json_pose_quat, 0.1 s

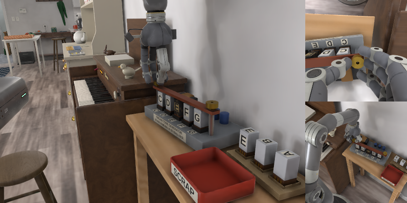R 562 174 936, 0 0 -100, -18 98 0, 24, tips 0 -21 175, 30 13 176, 0 26 179, -30 13 176. Camera 436 -642 1130, 12 94 -32, 99 -14 -4
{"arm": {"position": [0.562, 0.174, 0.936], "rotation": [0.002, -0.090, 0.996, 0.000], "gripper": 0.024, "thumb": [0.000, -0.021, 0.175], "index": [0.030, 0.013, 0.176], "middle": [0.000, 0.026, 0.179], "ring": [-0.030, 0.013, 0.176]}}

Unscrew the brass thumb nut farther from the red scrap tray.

{"arm": {"position": [0.564, 0.175, 0.935], "rotation": [0.000, -0.312, 0.950, -0.001], "gripper": 0.009, "thumb": [0.000, -0.010, 0.171], "middle": [0.000, 0.011, 0.175]}}
